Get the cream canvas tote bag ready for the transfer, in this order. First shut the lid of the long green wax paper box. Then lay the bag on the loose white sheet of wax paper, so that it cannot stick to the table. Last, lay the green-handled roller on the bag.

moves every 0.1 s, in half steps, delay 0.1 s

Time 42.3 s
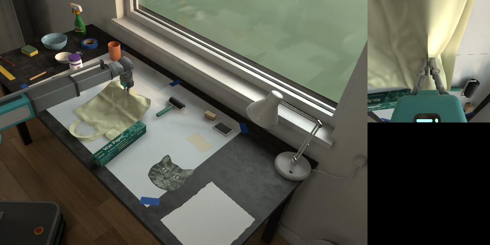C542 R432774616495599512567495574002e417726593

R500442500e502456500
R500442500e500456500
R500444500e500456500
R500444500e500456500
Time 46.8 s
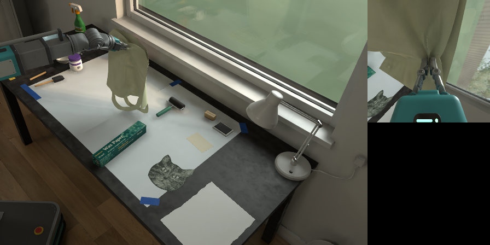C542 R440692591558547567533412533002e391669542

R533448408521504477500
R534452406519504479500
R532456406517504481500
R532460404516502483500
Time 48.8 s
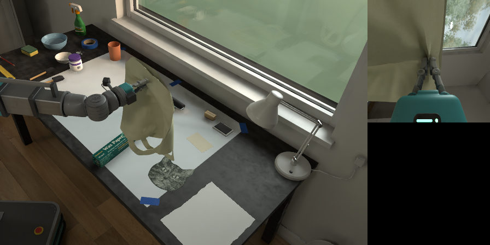C542 R473667481573497568498400498002e414669448

R523498395
R522498393500502500500
R520500394
R518498394500502500500
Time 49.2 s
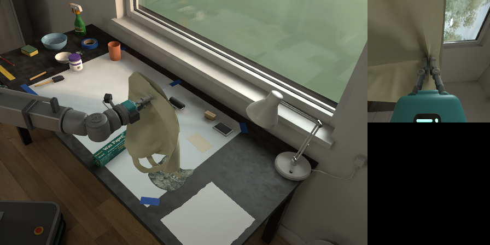C542 R478667457574497567498400498002e419669428

R518498394
R518498392
R518498394500502500500
R517498394
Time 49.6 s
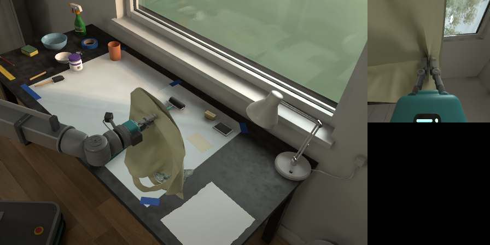C542 R482667434574497567497400498002e423669408

R515498399
R514500403
R511498413
R510498422
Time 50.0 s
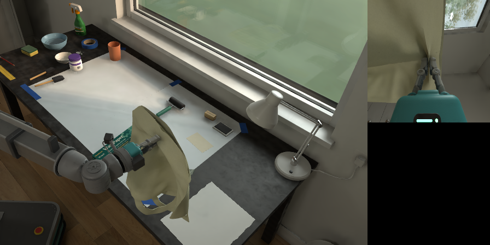C542 R485667412575497567498400498002e427669389

R508498434
R506498445
R504498457
R503498465
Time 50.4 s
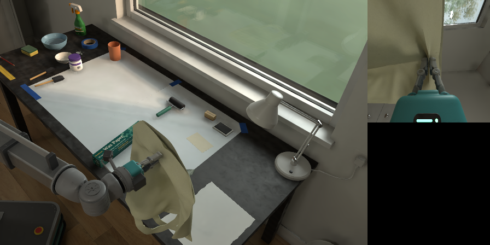C542 R487667398575497567497400498002e430669377

R503498477
R502498488
hold
hold
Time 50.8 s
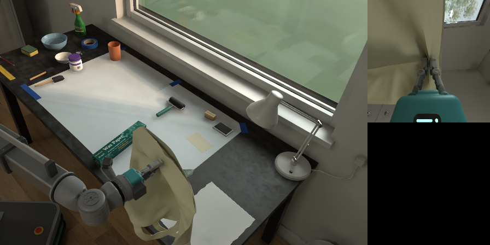C542 R488667393575497566497400498002e430669374

hold
hold
hold
hold
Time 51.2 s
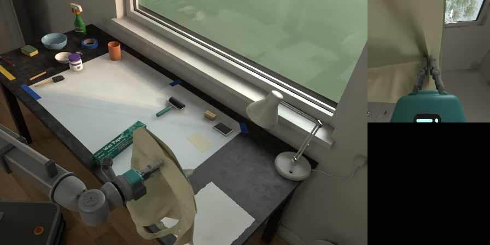C542 R488667393575497566497400498002e430669374

hold
hold
hold
hold
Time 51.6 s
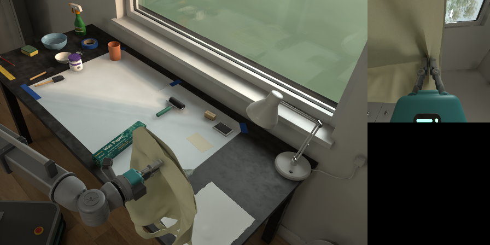C542 R488667393575497566497400498002e430669374

hold
R500502500
R500510500e498512500
R500522500e498524500
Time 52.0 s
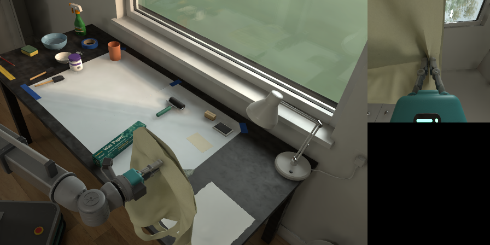C542 R488668393575497566498400498002e430670374

R500534500e498536500
R500542500e498540500
R498550500e498544500
R498556500e498544500
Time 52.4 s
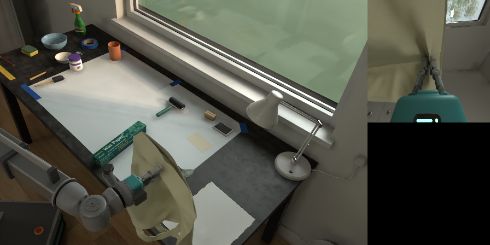C542 R488676393575497566498400498002e430679374

R500554500e498544500
R500550500e500544500
R500546500e500544502
R500548500e498544502
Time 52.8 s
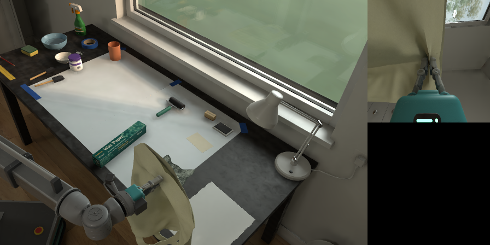C542 R488687393575498566499400499002e430689374

R500548500e498544500
R500548500e498544502
R498550500e498544502
R500548500e498544502
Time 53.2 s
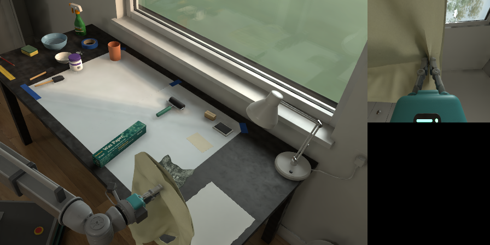C542 R488697393575498566499400499002e430699374

R500546500e498544500
R500548500e498544502
R498548500e498544502
R500548500e498544502
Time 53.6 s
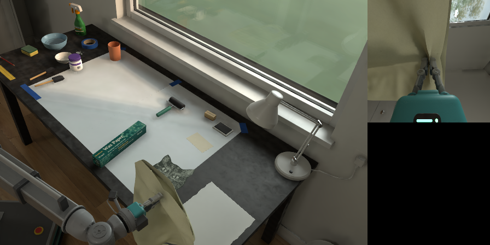C542 R488706393575498566499400499002e430708374

R500546500e500544500
R500538500e498544502
R500526500e498534502
R500512500e498516502
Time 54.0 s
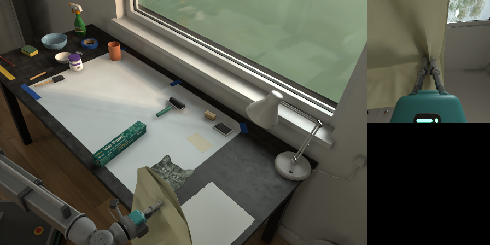C542 R488716393575497566498400498002e430718374

hold
hold
hold
hold
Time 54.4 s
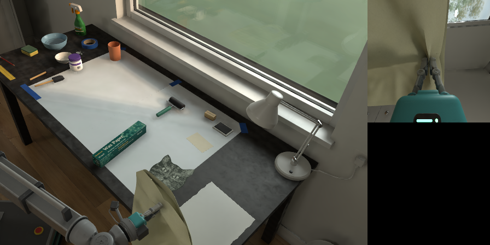C542 R488716393575497566498400498002e430718374

hold
R505500505
R512500510
R523502521498500500500
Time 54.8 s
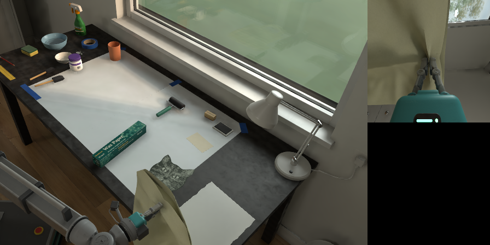C542 R489716394575497566498400498002e431718375

R535506531498502502500
R547510542497502505500
R554512549495500505500
R560518552493500507500
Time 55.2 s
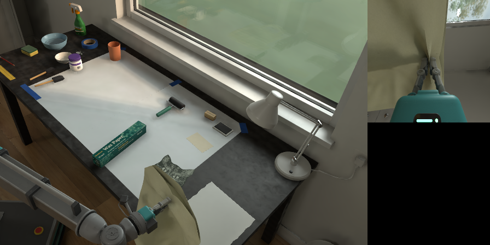C542 R497718402575500566500400500002e440718382

R561526554490500512500
R558534550486500514500
R556540548484500517500
R554546547481502521500
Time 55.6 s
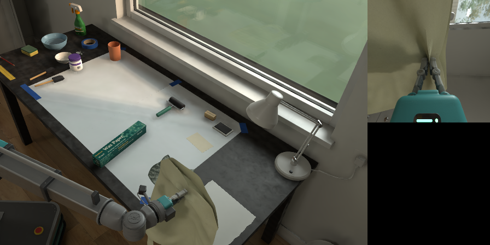C542 R510724413574513566509401509002e453718392

R551552545479502523500
R549554545479500523500
R549554543478500526500
R549552545478500526500
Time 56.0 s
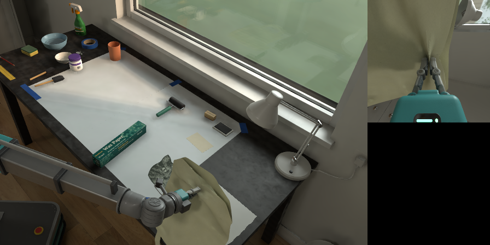C542 R522735423571535562526406524002e465718403

R549550543478500526500
R549552541478500528500
R547550542478500528500
R544548540476500526500
